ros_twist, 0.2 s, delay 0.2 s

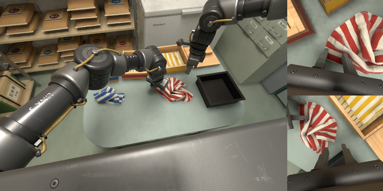R 530 -330 131, 0 0 -100, 86 -50 0, 36. L 518 -173 18, 18 -18 -97, -70 -72 0, 39. Camera 115 -12 673, 48 -9 -87, -18 -98 0

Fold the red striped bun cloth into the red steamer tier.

right_twist: {linear: {x: 0.000, y: 0.000, z: 0.000}, angular: {x: 0.00, y: 0.00, z: 0.00}}
right_gripper: {position: 0.036}
left_twist: {linear: {x: 0.001, y: 0.000, z: -0.006}, angular: {x: 0.00, y: 0.00, z: 0.00}}
left_gripper: {position: 0.030}
